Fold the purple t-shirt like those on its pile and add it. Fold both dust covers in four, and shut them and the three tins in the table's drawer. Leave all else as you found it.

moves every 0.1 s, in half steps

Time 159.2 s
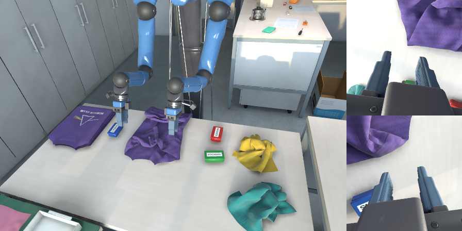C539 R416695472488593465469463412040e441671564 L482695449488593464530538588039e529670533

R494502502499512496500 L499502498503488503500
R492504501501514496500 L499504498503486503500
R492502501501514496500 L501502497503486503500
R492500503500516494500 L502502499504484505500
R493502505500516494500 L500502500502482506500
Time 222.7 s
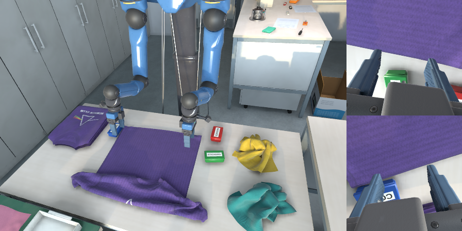C539 R407711478495599488467487406067e435681556 L502711449496599488532513594067e536682524

R524516545508500497500 L508514554508502497500
R521516542508500497500 L507514551508500497500
R519516538508500497503 L507516544508500497503
R517514532506500498500 L507516540506500498500
R514514527504500499500 L505514534506500498500
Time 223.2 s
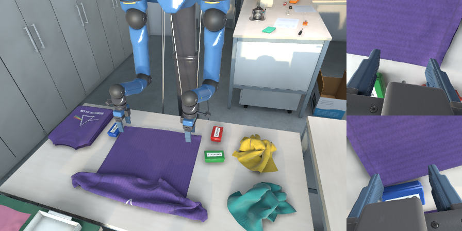C539 R413715489497600494467494406070e438683565 L504715462498600494532507594070e540683533

R508508516 L503508520
R504502505501500497500
hold
hold
hold
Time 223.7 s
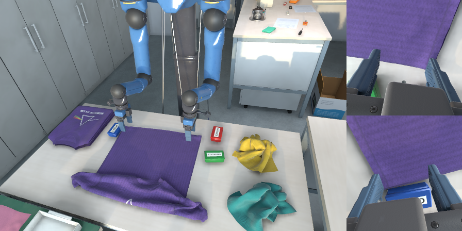C539 R414716491499600495467495406070e438683566 L504716465498600495533505594070e540683534

hold
R501508502 L501510502
R499520503502500499500 L501522502502500499500
R498530501504500501500 L499528503504500499500
R497534499504500501500 L499532503
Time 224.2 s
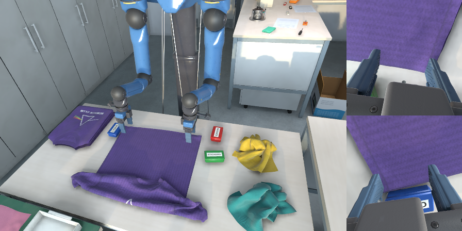C539 R414720492499600497467497406070e439683567 L504720465499600497533503594070e541683535

R498534501504500499500 L499536504504500499500
R499534503 L499534504504500499500
R498530501502500499500 L501528502
R498522501 L501522502502500499500
R498512501502500499500 L501512502
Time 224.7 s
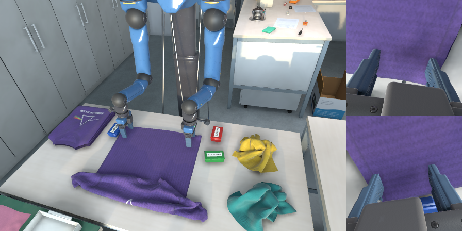C539 R414729492499600500467499406070e439683567 L504729466500600500533500595070e541683536

hold
hold
L500500500
hold
R502502499 L501502502
R500504500
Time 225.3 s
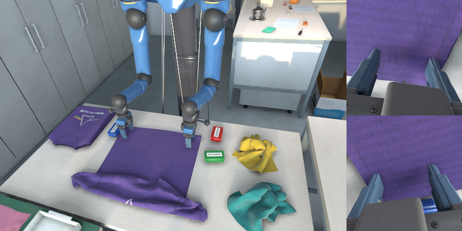C539 R414730492500600500467500406070e439683567 L504730466500600500533500595070e541683536

R500504500 L500504500
R500504500
R500504500 L500502500
R501504502 L501504502
R505504509 L503504508
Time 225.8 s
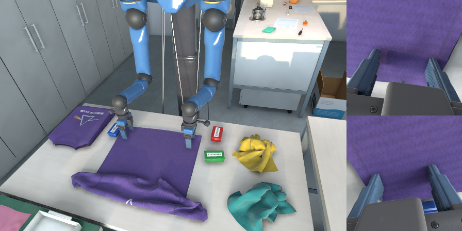C539 R414731492500600500467500406070e439683567 L504731466500600500533500595070e541683536

R508504516 L507504514
R510504524 L512502521
R514504529 L513502525
R517506530 L514504527
R518508534 L514504529
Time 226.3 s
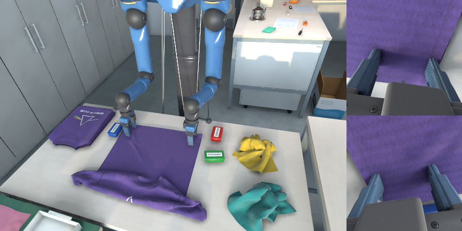C539 R417732499499600500467500406069e441683574 L507732472500600500533500595070e544683542

R517508538 L517506532
R519506542 L518504534
R521506543 L519504536
R521506543 L519504538
R522506545 L520504540
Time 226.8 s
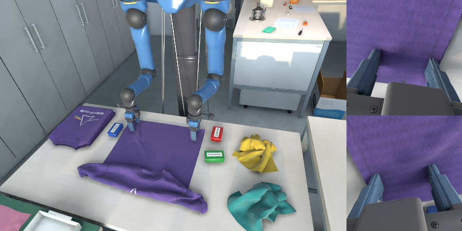C539 R422732510499600500467500406069e444683585 L512732482500600500533500595070e549682551

R522506545 L519504538
R521506543 L519504536
R520506540 L519504536
R519506538 L516504535
R517506538 L516504533
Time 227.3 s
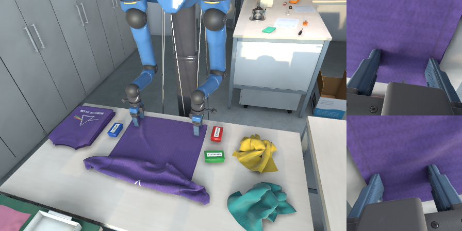C539 R428732520499600500467500406069e447681597 L517732491500600500533500595070e554680561

R517506537 L517504530
R516504533 L514504527
R514506527 L512504523
R512506521 L510504518
L506504511
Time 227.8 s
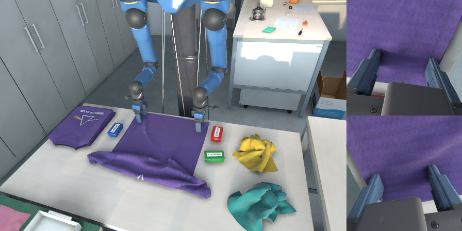C539 R431732527499600500467500406069e448678605 L520732497500600500533500595070e558678567

R502506506
hold
hold
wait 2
R501494502498500501497 L500492500498500501497
R500480500496500501493 L500480500496500501492
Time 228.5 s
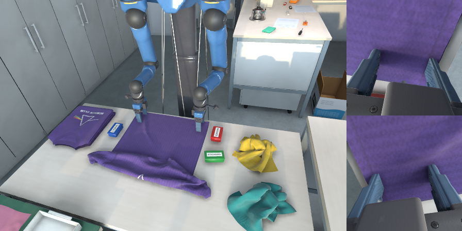C539 R431731527499600500467499406070e448678606 L520731497500600499533501595070e558678568

R499470496494500502500 L499470496494500502500
R499466496494500502491 L496464495494500502491
R499464492492498503500 L494464494492500503500
R498462488492498501497 L492464490492500503497
R497464484492500501500 L490464484494500502500
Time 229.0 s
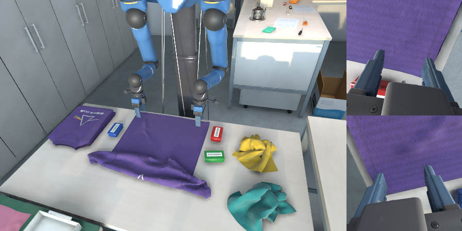C539 R431722526498600493468493406058e448677607 L519722496497600493533507594058e559677568

R494466477492500503497 L488466477494500502497
R491466461494500502500 L483468463494500502500
R486466448494500502497 L476466449494500502497
R483468434494500502500 L471466436494500502500
R481468422494500502497 L468468426494500502497
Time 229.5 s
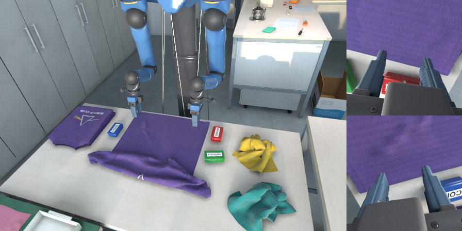C539 R427711511496599486468485406049e445681595 L513711482495599487532514594049e553681557

R481470415494500502500 L466472421494500502500
R480476412494500502497 L463476418494500502497
R479482414494500502500 L463480418494500502500
R480486418494500502500 L464486421494500502500
R483492426 L468492431
